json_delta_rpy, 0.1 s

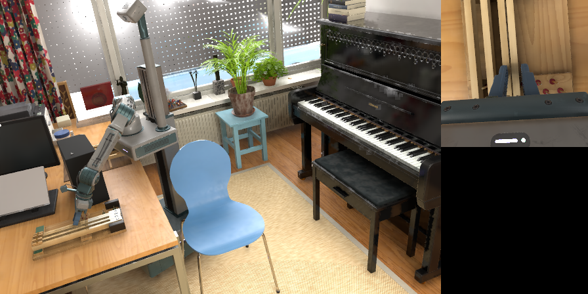R 602 449 67, 46 -16 -87, -33 -94 0, 21. Base. Camera 912 2007 1039, -54 -72 -44, -76 64 -12

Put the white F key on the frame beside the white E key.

{"arm": {"grip": 0.23}}
